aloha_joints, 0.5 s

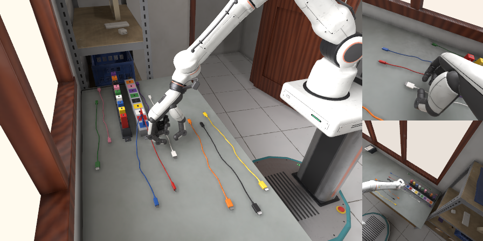R joints 13 42 97 -114 -30 133, 709 -20 33, -13 34 -93, 99 -1 -15, 12, tips 24 43 155, 25 90 157, 9 62 106, -14 57 94, -30 55 85. Torso joints 566. Base. Camera 881 637 651, -25 -76 -61, -95 31 0
[0.227, 0.729, 1.700, -1.989, -0.523, 2.319, 0.09, 0.024, 0.043, 0.155, 0.025, 0.090, 0.157, 0.009, 0.062, 0.106, -0.014, 0.057, 0.094, -0.030, 0.055, 0.085, 0.566, 0.000, 0.000, 0.000]

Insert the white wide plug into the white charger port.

[0.159, 0.760, 1.722, -1.912, -0.439, 2.260, 0.09, 0.024, 0.043, 0.155, 0.024, 0.090, 0.157, 0.009, 0.062, 0.105, -0.014, 0.057, 0.094, -0.030, 0.055, 0.085, 0.566, 0.000, 0.000, 0.000]
